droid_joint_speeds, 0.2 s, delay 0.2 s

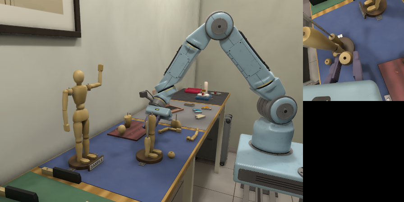R joints -27 35 -16 116 -74 -62 -124, 520 260 919, 12 75 -65, 99 -16 0, 27. Torso joints 481. Base. Camera 159 1008 1223, 40 -88 -24, -91 -42 2

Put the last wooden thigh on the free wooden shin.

[-0.07, -0.50, -0.02, -0.04, -0.53, -0.12, 0.63, 1.00, 0.000, 0.000, 0.000, 0.00]
